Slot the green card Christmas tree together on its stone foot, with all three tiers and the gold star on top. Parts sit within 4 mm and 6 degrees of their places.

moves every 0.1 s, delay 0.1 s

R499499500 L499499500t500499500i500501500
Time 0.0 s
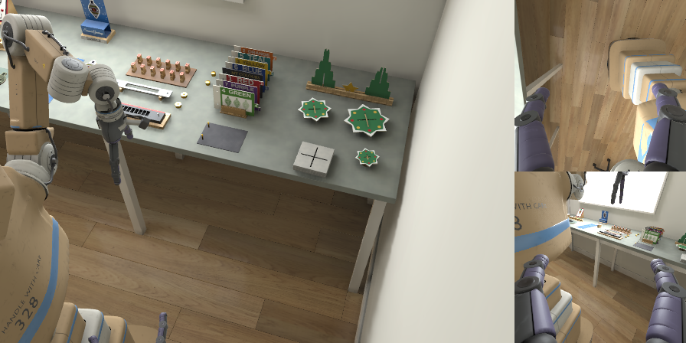C550 R436757356468507594594495533126t500426646i500574647e408760262 L418741462500600500497500400126t500575646i500426647e370674494

L502504503498495500500t500488500i500512500
L507512509495488500500i500512500e502509512
L510517513493484500500t500489500i500511500e502513516
L511518514492482499500t500493500i500511500e503517520
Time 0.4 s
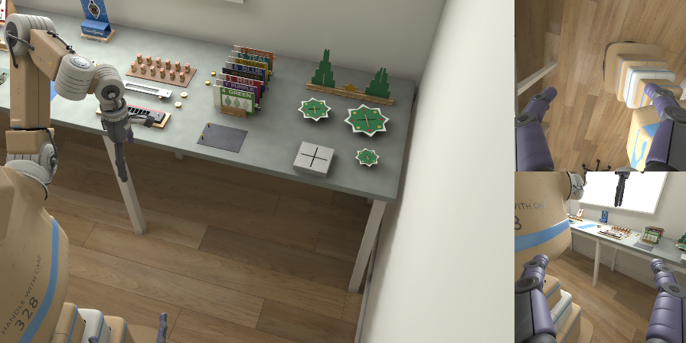C550 R436757356468507594594495533126t500426646i500574647e408760262 L420745464500600495508495400109t500563646i500437647e371676496

L511518513492482499500t500494500i500511500
L511518513492482499500t500495500i500511500e501518518
L511518513492482499500t500494500i500511500e500517515
L511516513493482499500t500493500i500511500
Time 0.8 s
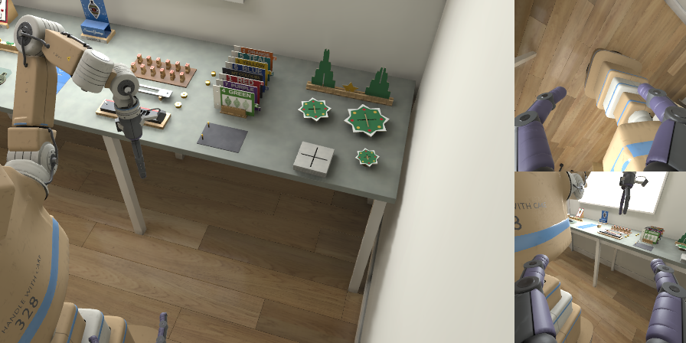C550 R436757356468507594594495533126t500426646i500574647e408760262 L425753470504599483534483408089t500556646i500450647e371684505

L512517513493482499500t500492500i500511500
L513517513493482499500t500492500i500512500
L512516513493483499500t500492500i500512500
L512516513492482499500t500492500i500512500
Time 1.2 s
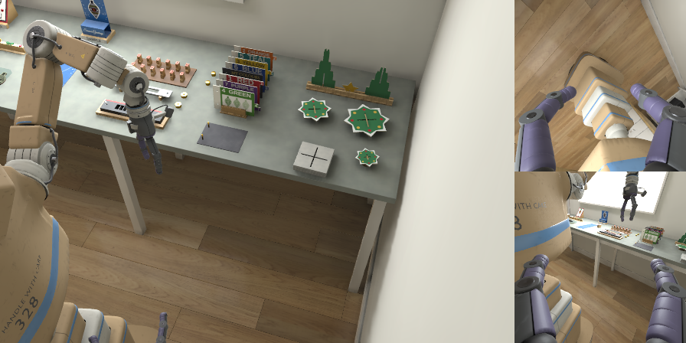C550 R436757356468507594594495533126t500426646i500574647e408760262 L431761475510596474557473422066t500546646i500463647e371693512

L513516512492482499500t500493500i500512500
L514516512493482500500t500489500i500506500
L513515512493483500500t500488500i500505500e499516507
L513515512493482499500t500487500e497518507
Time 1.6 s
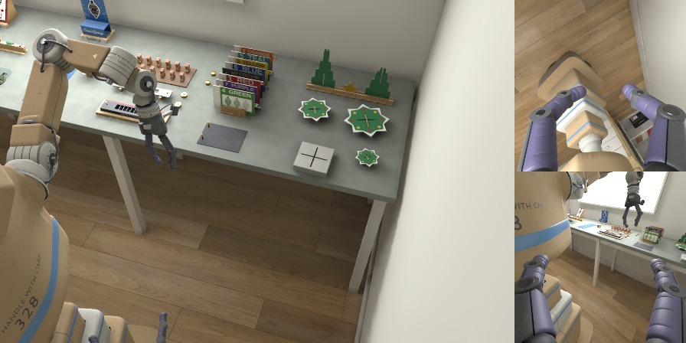C550 R436757356468507594594495533126t500426646i500574647e408760262 L437767480517593467573465441046t500537647i500475647e372704518

L514514512493482499500t500497499i500507498
L515514512493482499500t500491497i500517495
L515514512493482499500t500497500i500499500
L515514512493482499500e500522505
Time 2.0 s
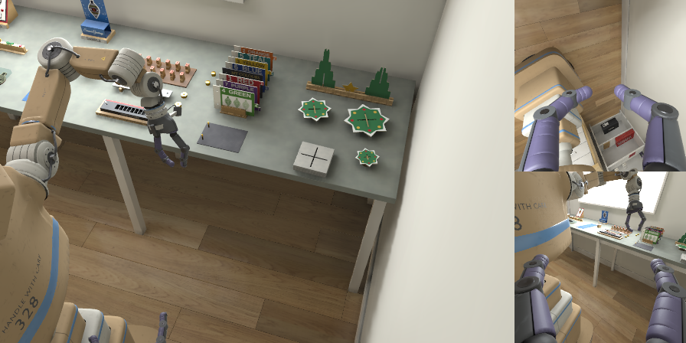C550 R436757356468507594594495533126t500426646i500574647e408760262 L445775486528588462586459470022t500524645i500485644e371713521

L515513511492482499500t500501501i500491502e499516503
L515513511492482500500
L515513511493482500500
L516512511493482499500
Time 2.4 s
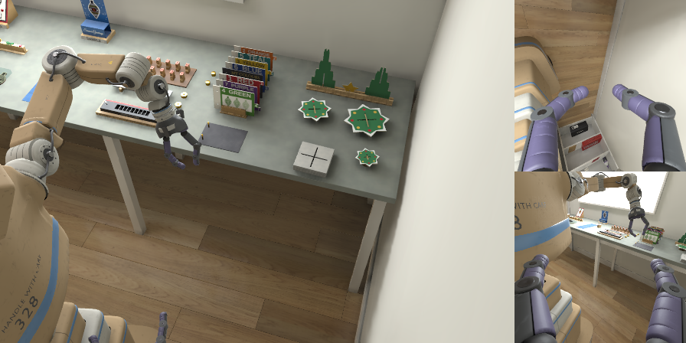C550 R436757356468507594594495533126t500426646i500574647e408760262 L452781491538583460590457498030t500524646i500477646e370721523

L517511511493482499500
L517510511493483499500
L517510510493483499500
L518510510492482499500
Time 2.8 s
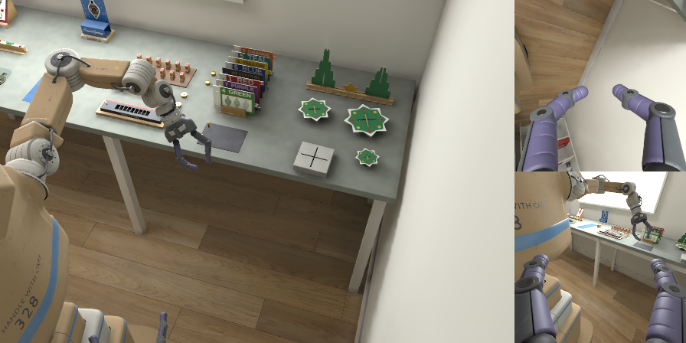C550 R436757356468507594594495533126t500426646i500574647e408760262 L459786496548579462588458523030t500524646i500477646e370724523

L519510510492481499500
L519509510493481499500
L520508510493482501500
L520507509494483503500
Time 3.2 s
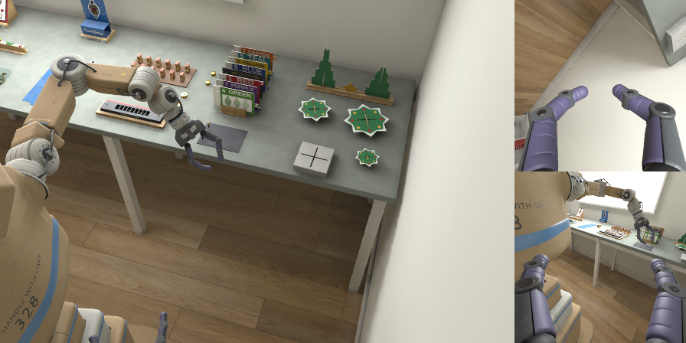C550 R436757356468507594594495533126t500426646i500574647e408760262 L468791500558575468578462550030t500524646i500477646e372728524

L521507509494482504500
L521505509495482505500
L522505509495482506500
L522504508495482506500
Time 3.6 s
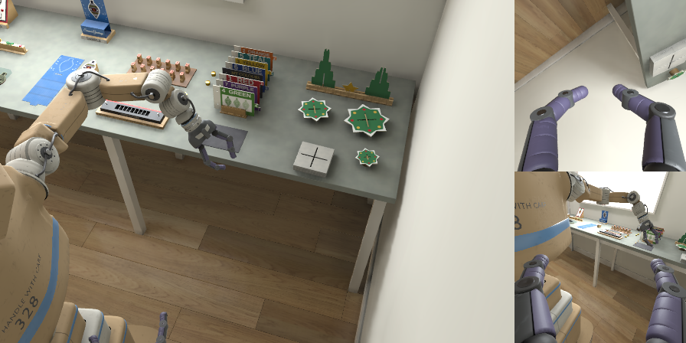C550 R436757356468507594594495533126t500426646i500574647e408760262 L479795506561576477562473574030t500524646i500477646e380740522

L522504507495482506500
L522503508495482506500
L524502508494482506500
L523501507495482506500
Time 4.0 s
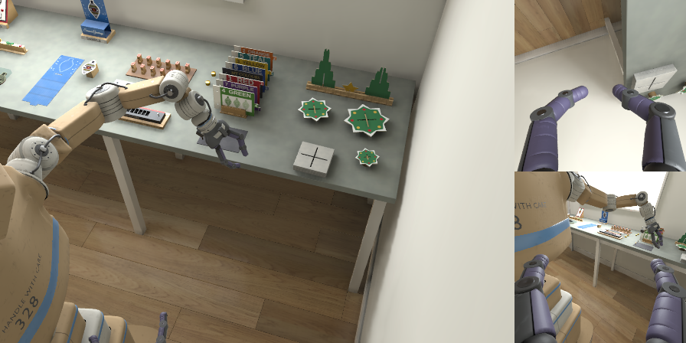C550 R436757356468507594594495533126t500426646i500574647e408760262 L489797510558580486542485590030t500524646i500477646e394747517

L523501507495482507500
L524500507495482506500
L518499505497487504500
L507499502499494502500
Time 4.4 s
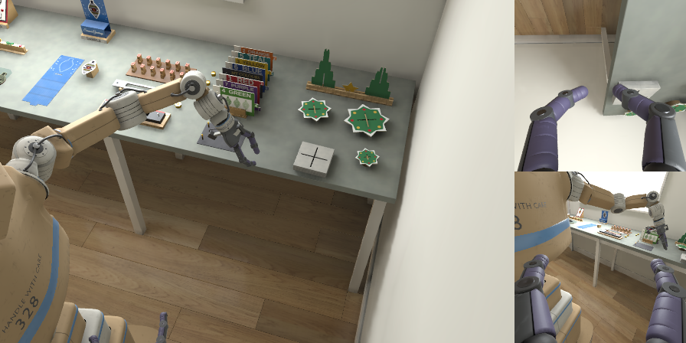C550 R436757356468507594594495533126t500426646i500574647e408760262 L498798513554584492521496598030t500524646i500477646e409746508

hold
hold
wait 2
L498497499
L497496498
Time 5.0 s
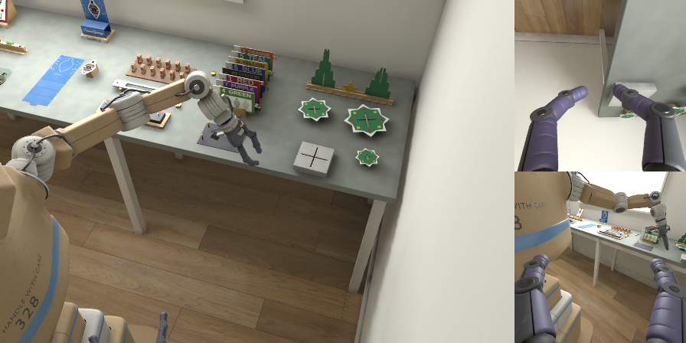C550 R436757356468507594594495533126t500426646i500574647e408760262 L500799514553585494516497599030t500524646i500477646e412745506

hold
hold
hold
R498497499 L498496499
R498492499e502496503 L498491499e502493499
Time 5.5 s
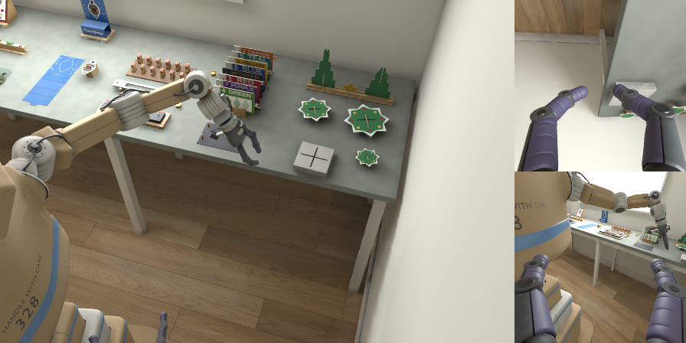C550 R436757356468507594594495533126t500426646i500574647e408760262 L500798513553585494516497599030t500524646i500477646e412745506

R498485499e502490505 L499484499e502485498
R499479499e503484506 L499478498e502479497
R499474500e503481506 L498473498e503476497
R499476500e503481505 L498475499e502477497
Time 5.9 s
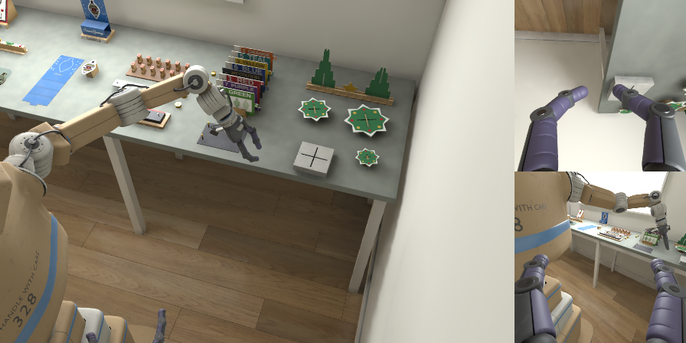C550 R436752356468507594594495533126t500426646i500574647e408757264 L500792513553585494516497599030t500524646i500477646e412739506

R498479499e502482505 L498478499e502479497
R498479499e502481504 L499479498e502479497
R498480499e502480504 L499480498e502480497
R498481499e502480504 L498480499e502480497
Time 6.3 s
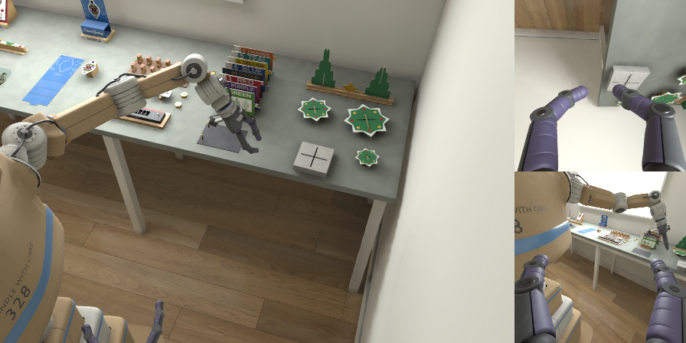C550 R436742356468507594594495533126t500426646i500574647e408749265 L500783513553585494516497599030t500524646i500477646e412730506

R499478499e502479504 L498477499e502478497
R499477499e502478504 L498477499e502478497
R498479499e502479503 L498479498e502479497
R498479499e502479503 L499479498e502479497
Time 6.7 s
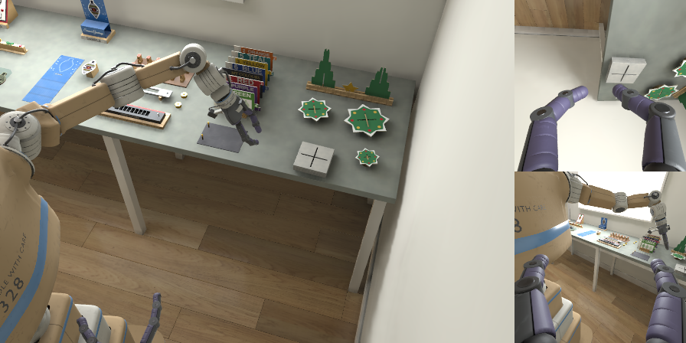C550 R436735356468507594594495533126t500426646i500574647e408741266 L500775514553585494516497599030t500524646i500477646e412721506

R498480499e502480504 L499479499e503479497
R499481499e502480504 L498480499e502479497
R499486499e501482504 L498485499e501482497
R498492499e502490504 L498492499e502489498
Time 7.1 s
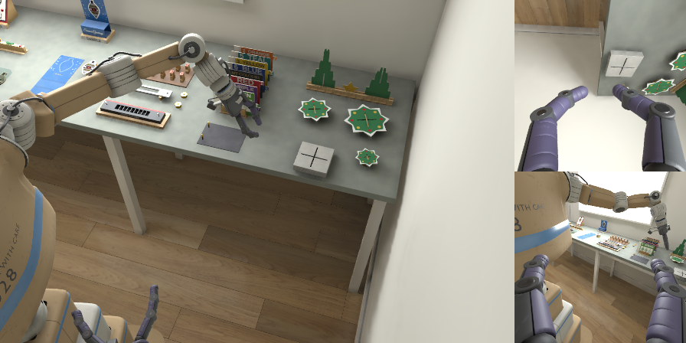C550 R436726356468507594594495533126t500426646i500574647e408733267 L500766513553585494516497599030t500524646i500477646e412712505

R498497500
hold
hold
hold
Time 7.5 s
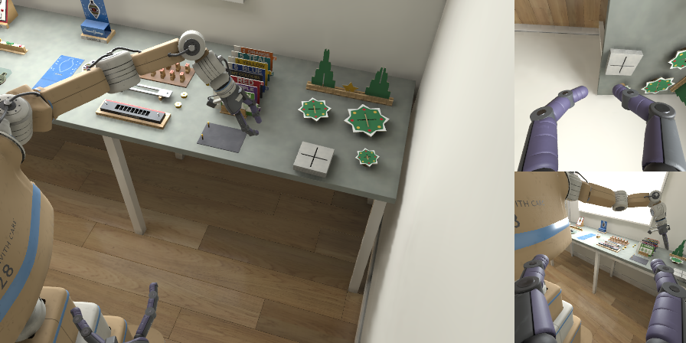C550 R436724356468507594594495533126t500426646i500574647e408731268 L500765514553585494516497599030t500524646i500477646e412709505

L498497498
B502502500
B505508499
B509515498
B514521496
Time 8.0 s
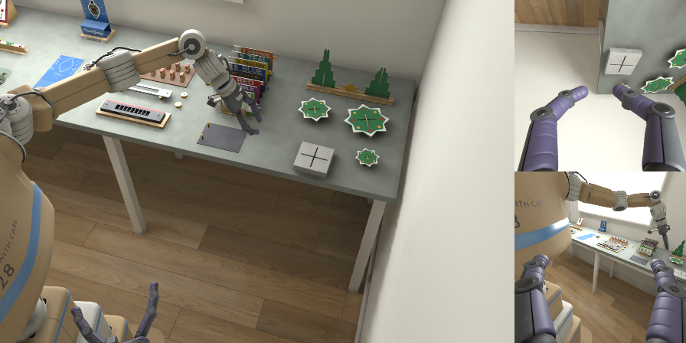C550 R437724357468507594594495532126t500426646i500574647e409731269 L501764514553585494516497599030t500524646i500477646e413709506

B519527495
B522534495
B525539495
B529544493
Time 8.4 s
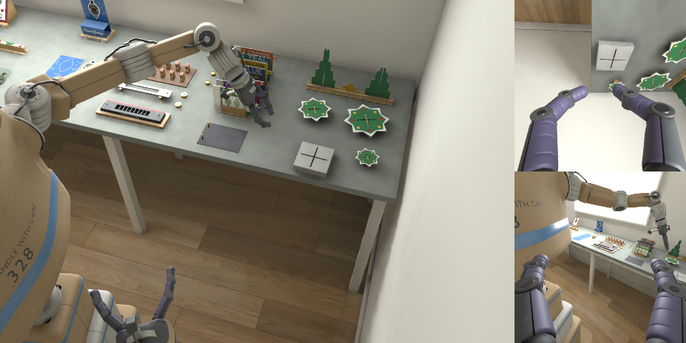C550 R445724367469507595595495531126t500426646i500574647e416731280 L511765523552585493518497598030t500524646i500477646e422709516

B533548492
B535553492
B537556492
B539558491
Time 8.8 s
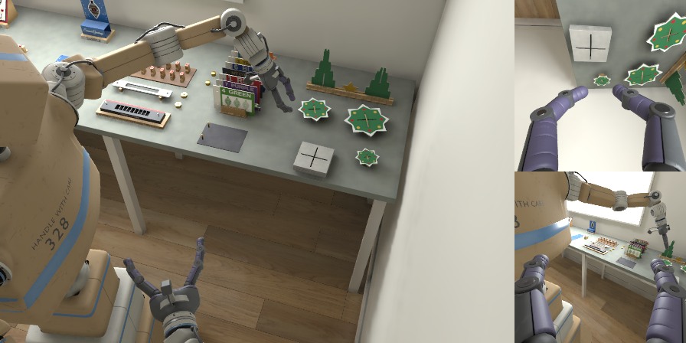C550 R459724385471507596596495529126t500426646i500574647e428731298 L528765539552585492520497598030t500524646i500477646e439709534

B539558491
B540559491
B540560491
B540561490
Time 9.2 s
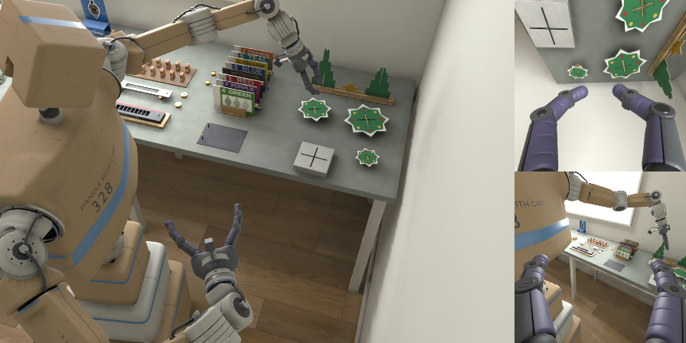C550 R476724407474507596596495527126t500426646i500574647e443731320 L550765560552585490522497597030t500524646i500477646e461709557

B539558491
B539557491
B536553492
B533551492
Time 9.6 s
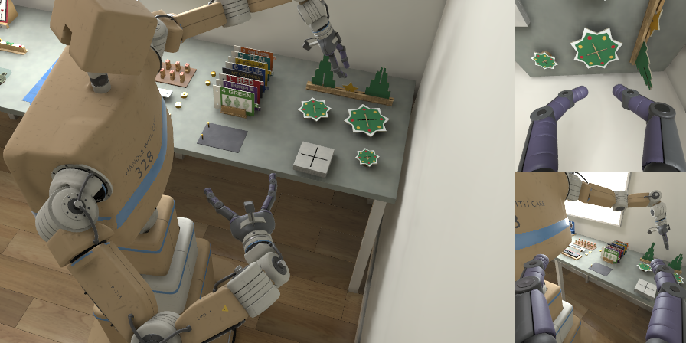C550 R495724428476507597597495524126t500426646i500574647e459731342 L573765579552585489525497597030t500524646i500477646e484709578

B531548493
B527541494
B525536494
B521532495
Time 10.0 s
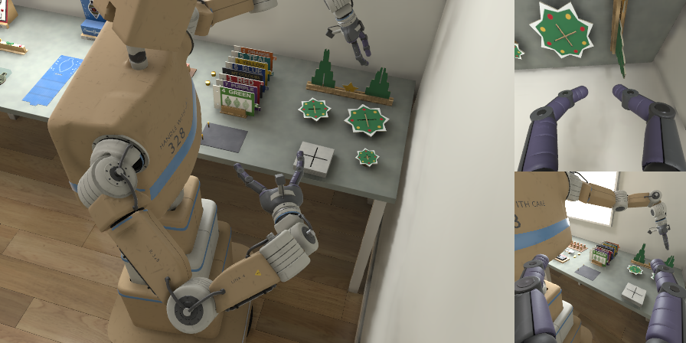C550 R510724445478507597597495522126t500426646i500574647e473731360 L591765594551585488527497596030t500524646i500477646e502709595

B517525496
B513519497
B508512498
B503506499
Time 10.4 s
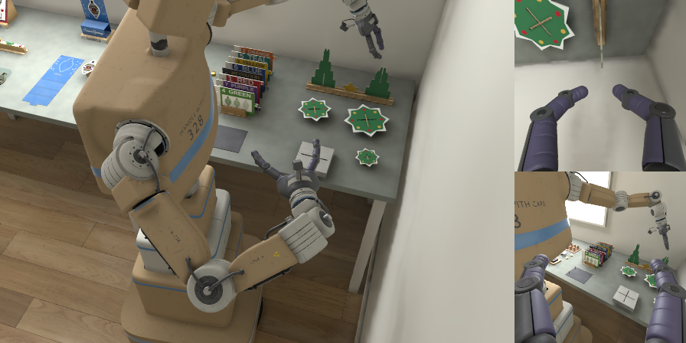C550 R519724454480507598598495521126t500426646i500574647e480731369 L602765602551585487528497596030t500524646i500477646e513709604

hold
hold
hold
hold
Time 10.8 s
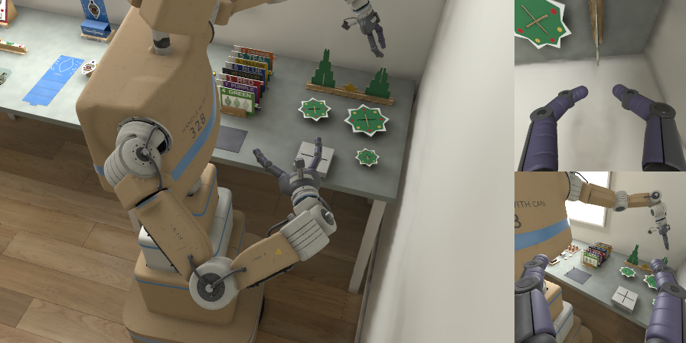C550 R520724454480507598598495521126t500426646i500574647e481731370 L603764602551585487529497596030t500524646i500477646e514709606

hold
hold
hold
L496512499t500495500i500505500
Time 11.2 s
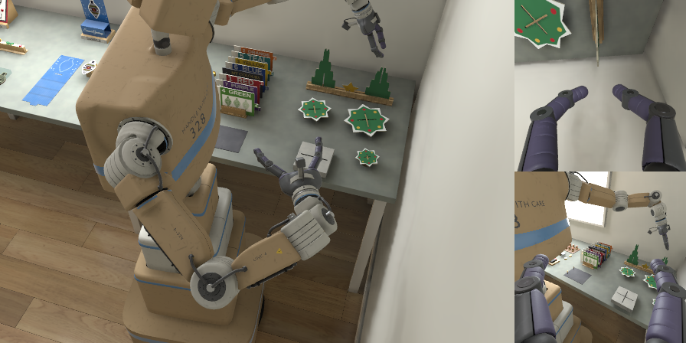C550 R520724455480507598598495521126t500426646i500574647e481731371 L603765603551585487529497596030t500524646i500477646e514709605

L496528499
L497538499t500495500
L499541499t500499500i500501500
L503536498t500494498i500509497
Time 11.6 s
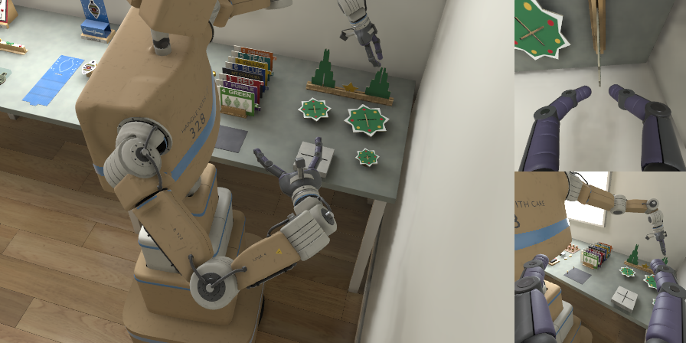C550 R520724455480507598598495520126t500426646i500574647e481731371 L603775602551585487529497596021t500519646i500481646e513714605

L508528497501499499500t500498500i500503500
L509520496t500493498i500510497
L507512497t500502501i500498501
L503505498t500502501
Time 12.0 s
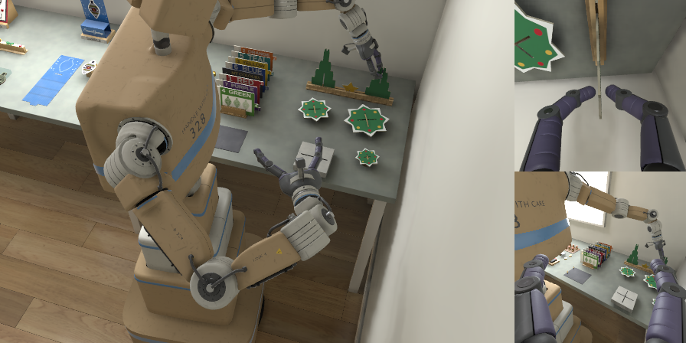C550 R520724455480507598598495520126t500426646i500574647e481731371 L607790602552585488528497596008t500513645i500488645e517719598

hold
Li500498501
hold
hold
hold
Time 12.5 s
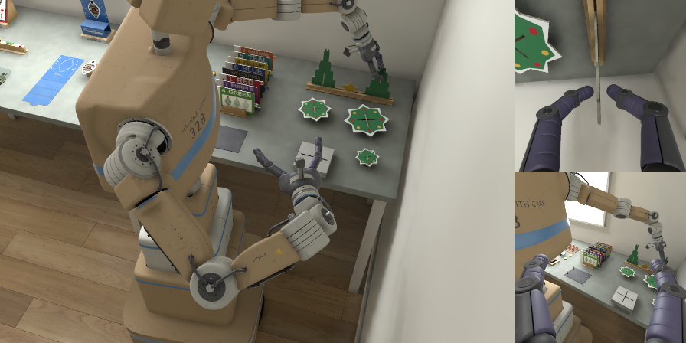C550 R520724455480507598598495520126t500426646i500574647e481731371 L608791602552585488528496596016t500516646i500484646e520718594

Lt500495500i500504500
hold
Lt500495500i500505500
Lt500495500i500505500
Lt500495500i500505500
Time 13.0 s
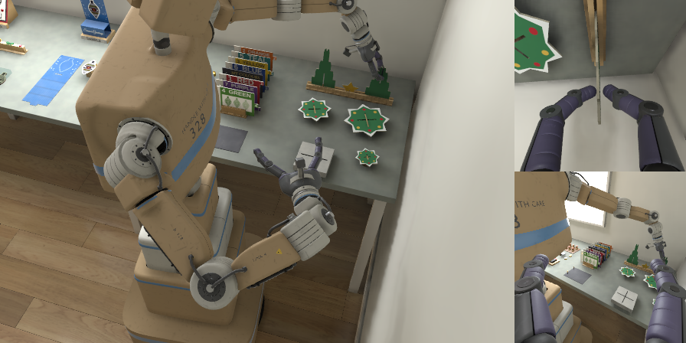C550 R520724455480507598598495520126t500426646i500574647e481731371 L608791602552585488528496596006t500511646i500488646e520718594

Lt500495500i500505500
Lt500498500i500502500
Lt500496498i500507497
Lt500491495i500514493
Lt500488493i500519490
hold
Li500519491
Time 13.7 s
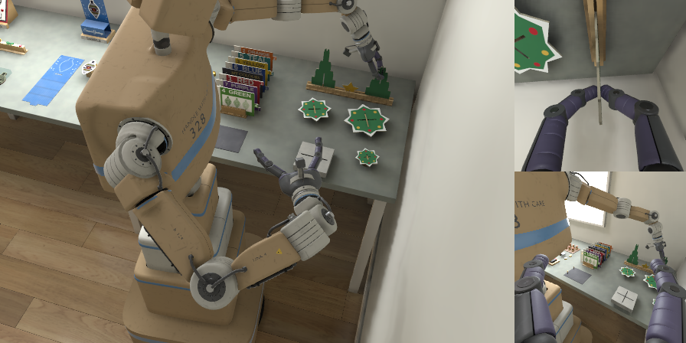C550 R520724455480507598598495520126t500426646i500574647e481731371 L608791602552585488528496596000t500506645i500492646e520718594

Lt500488495
Li500518491
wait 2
L497486498
L495477496
L488478488499500500500
L480484479
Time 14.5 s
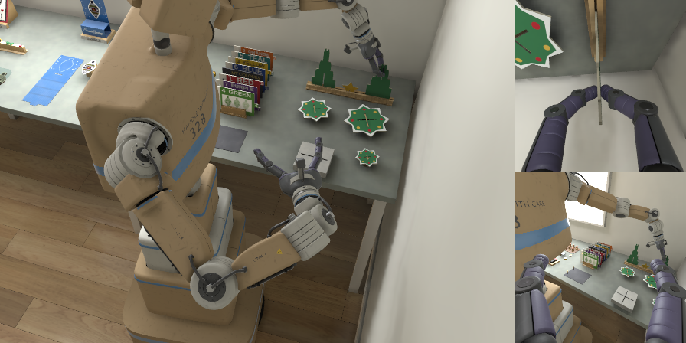C550 R520724455480507598598495521126t500426646i500574647e481731371 L607786601552585488528496596000t500506646i500492646e518717598

L474488472499501500500
L469491464
L465493458499501501500
L464493456499502501500
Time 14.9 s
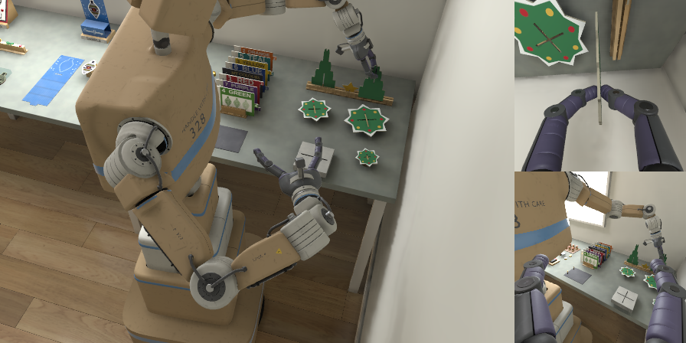C550 R520724455480507598598495521126t500426646i500574647e481731371 L598781590552585488528497596000t500506646i500492646e508722608

L463493456
L463493456498502501500
L463493456
L463494455498501501500e505496498
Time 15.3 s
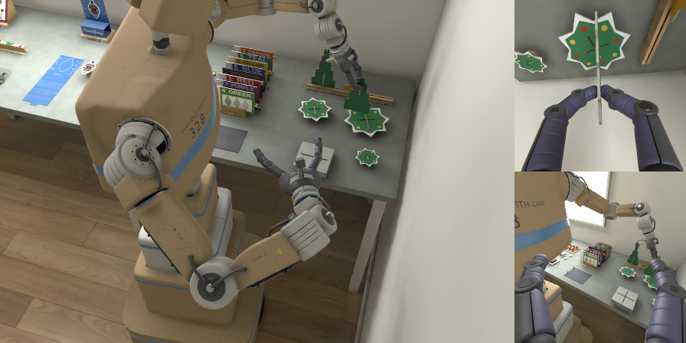C550 R520724455480507598598495521126t500426646i500574647e481731371 L583779572551585486530498595000t500506646i500492646e503725612

L464494455e511488497
L463493455498502501500e516486491
L463493456e521487485
L463494456499501502500e528487478
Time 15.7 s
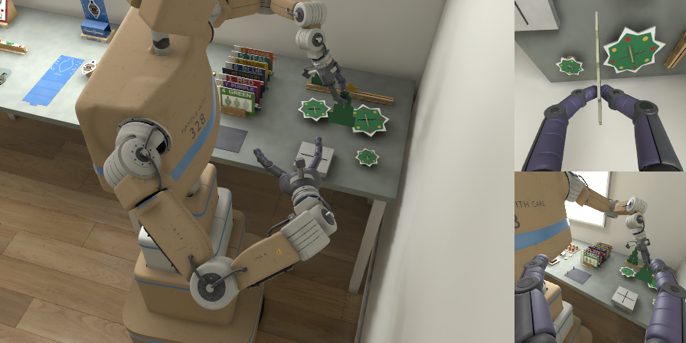C550 R520724455480507598598495521126t500426646i500574647e481731371 L568776553551584484531499595000t500506646i500492646e506721610

L464496457499501502500e532481473
L466500459e535474467
L471506466500501501500e531475465
L477514474500501501500e522486469
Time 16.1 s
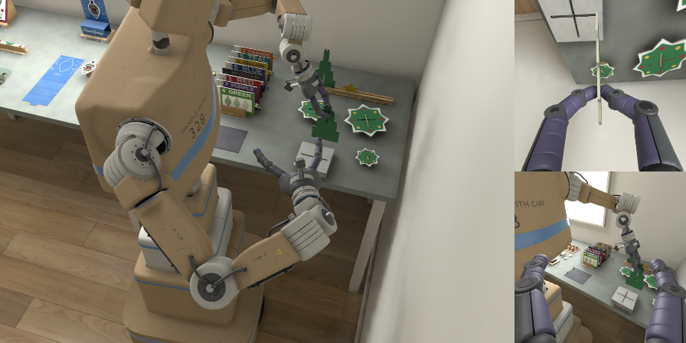C550 R520724455480507598598495521126t500426646i500574647e481731371 L553776536550584482532501595000t500506646i500492646e518713600

L485518484e512496479
L491518492e506500490
L496513497e502501498
L498505500e499501500
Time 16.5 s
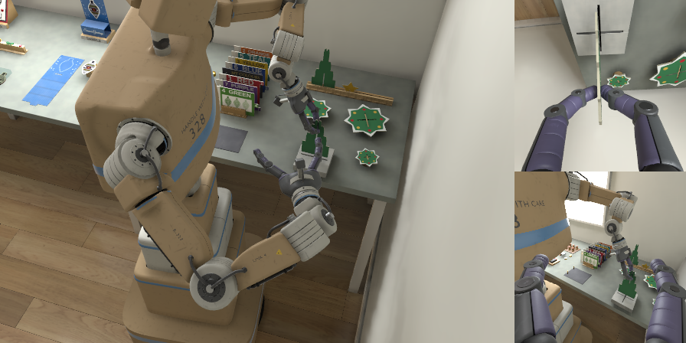C550 R520724454480507598598495521126t500426646i500574647e481731371 L546783528550585482533501594000t500506646i500492646e525710590

Le499500502
hold
hold
L499499500
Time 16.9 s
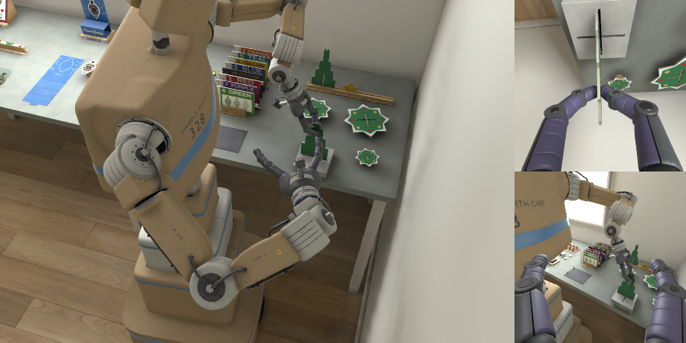C550 R520724454480507598598495520126t500426646i500574647e481731371 L546785528550585481533501594000t500506646i500492646e525710590

hold
hold
L500498501502499499500e505494492
L500500501e506492492
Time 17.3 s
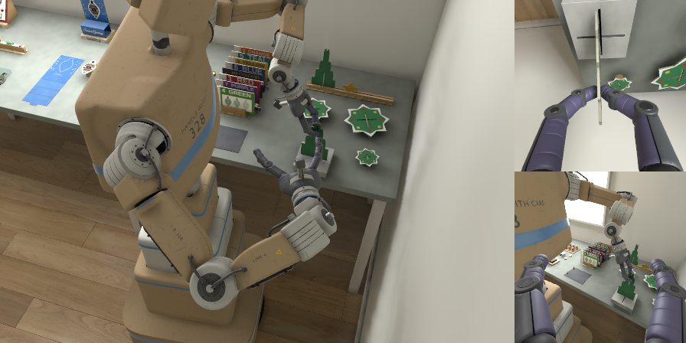C550 R520724454480507598598495520126t500426646i500574647e481731371 L546785528550585481533501594000t500506646i500492646e525710590

L499502500e503495496
L499504500
L499505500
L498504501
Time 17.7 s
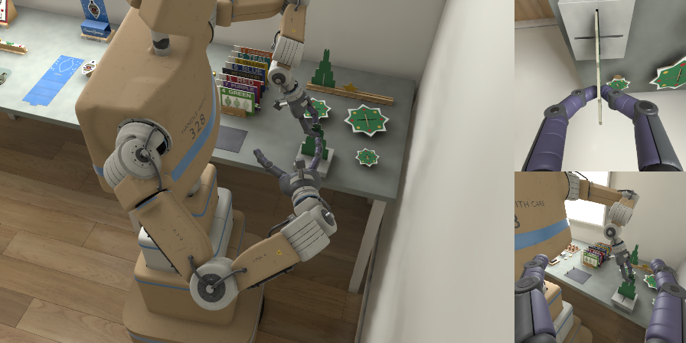C550 R520724454480507598598495520126t500426646i500574647e481731371 L547786528550585483532499595000t500506646i500492646e526708587

hold
L499499500
hold
hold
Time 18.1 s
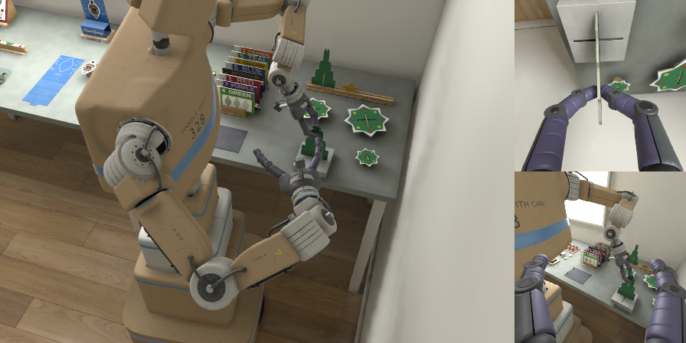C550 R520724454480507598598495520126t500426646i500574647e481731371 L547787528550585483532499595000t500506646i500492646e526709588

L498501500
L498504500
L499506500
L499505500
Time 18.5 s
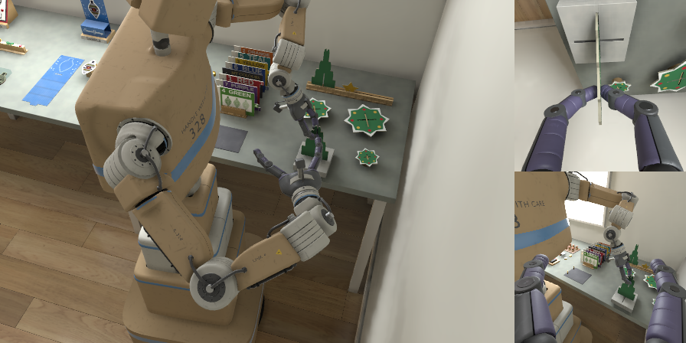C550 R520724454480507598598495520126t500426646i500574647e481731371 L547789528550585483532500595000t500506646i500492646e525710588

L499502500
hold
hold
hold
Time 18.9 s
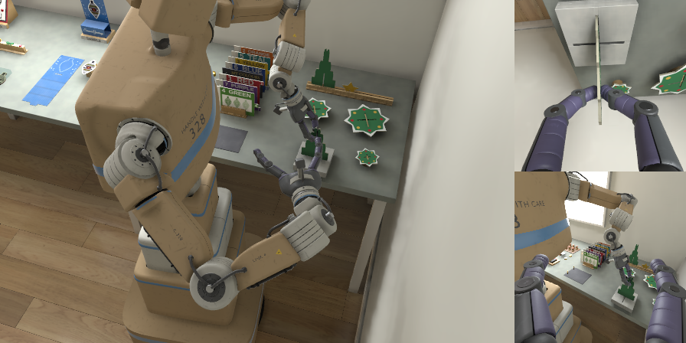C550 R520724454480507598598495520126t500426646i500574647e481731371 L547790528550585483532500595000t500506646i500492646e525712588

hold
hold
L499499501
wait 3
Lt500492496i500511495
Lt500499499i500502499
Lt500502500i500498500
Lt500504500i500497500
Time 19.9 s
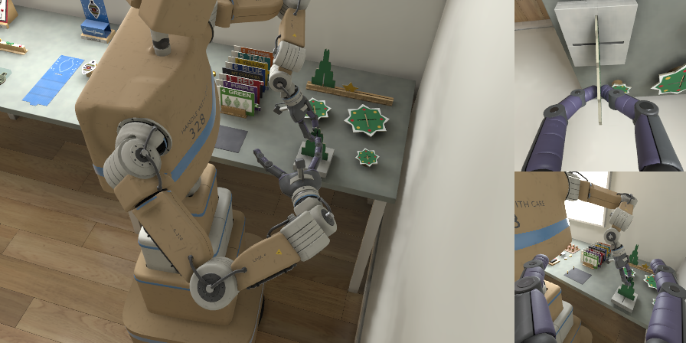C550 R520724454480507598598495520126t500426646i500574647e481731371 L547790528550585483532500595000t500507646i500491646e525712589

Lt500509500i500493500
Lt500516500i500485500
L498499500t500513500i500488500
Lt500507500
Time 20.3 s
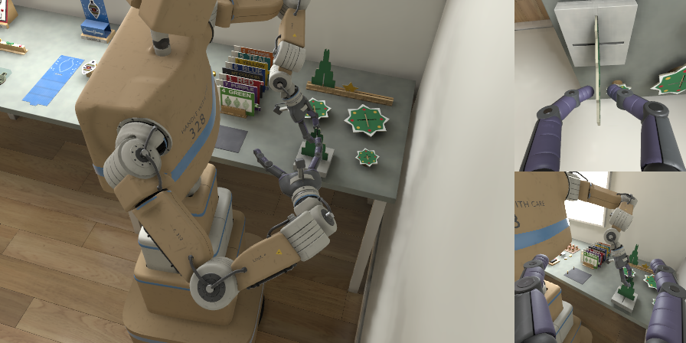C550 R520724454480507598598495520126t500426646i500574647e481731371 L547791528550585483532500595021t500520646i500482646e525712589

hold
hold
L503497499
L511492498500501498500
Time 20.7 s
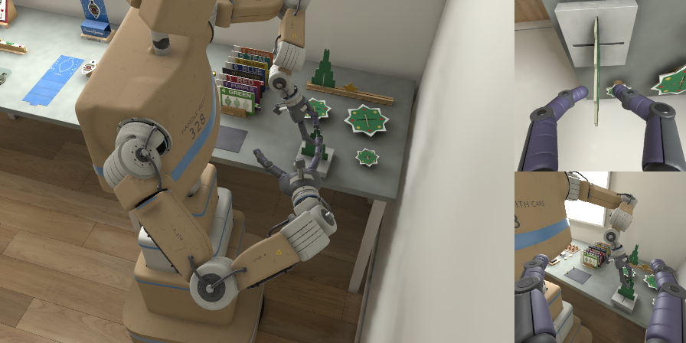C550 R520724454480507598598495520126t500426646i500574647e481731371 L547791528550585483532500595030t500524646i500477646e525712589

L520487497500501495500
L529482498500501493500
L534478503499501491500
L536474513499501490500
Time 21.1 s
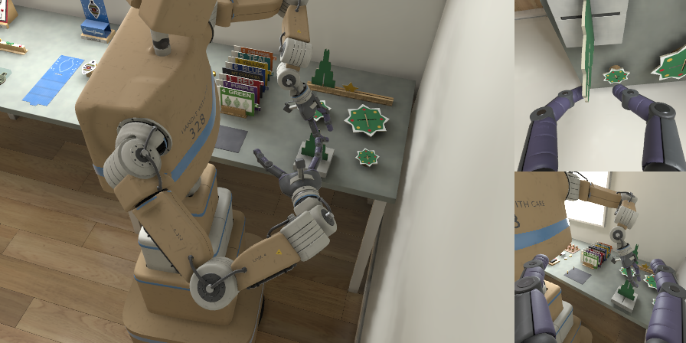C550 R520724454480507598598495520126t500426646i500574647e481731371 L557785527556581483533497594030t500524646i500477646e525710590

L532474524499501489500
L523476535499501489500e471493542
L515480544500501491500
L508483548
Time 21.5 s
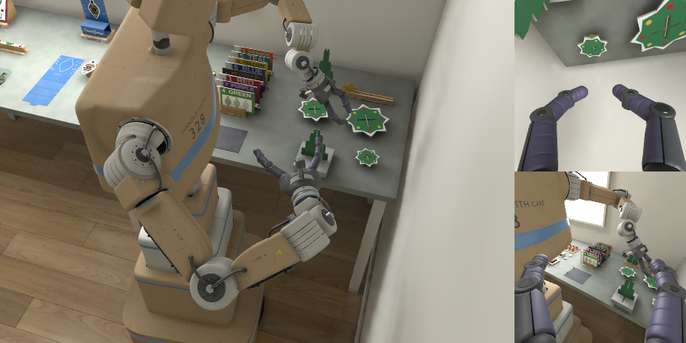C550 R520724454480507598598495520126t500426646i500574647e481731371 L570775539567572481534493594030t500524646i500477646e517707603

L502486550501500500500
L498487551501499505500
L494490549502498508500
L492492549502498510500
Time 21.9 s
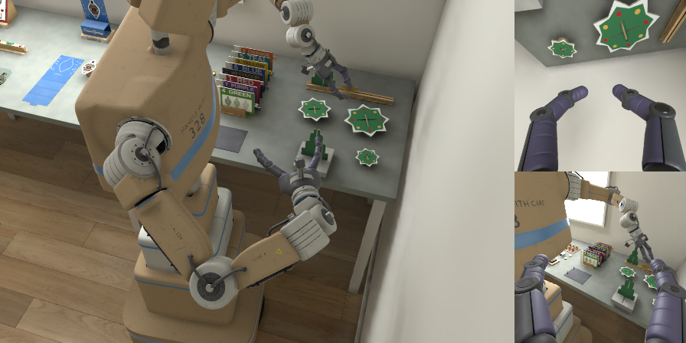C550 R520724455480507598598495520126t500426646i500574647e481731371 L571770560565574483534493594030t500524646i500477646e500703619

L490493551502498510500
L488494550502498510500
L487495550503498510500
L487495549503498510500
